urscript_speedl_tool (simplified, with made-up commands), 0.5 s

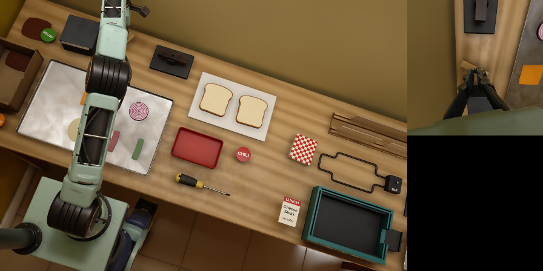R -142 1223 693, 0 100 0, 2 0 -100, 10. Base. Camera 1327, 11 96 25, 99 -11 0

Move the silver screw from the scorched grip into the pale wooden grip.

speedl(in_tool([-0.031, -0.010, 0.052, -0.01, 0.00, 0.09]), a=5)
rq_move(254)
set_base([0.000, 0.000, 0.000])
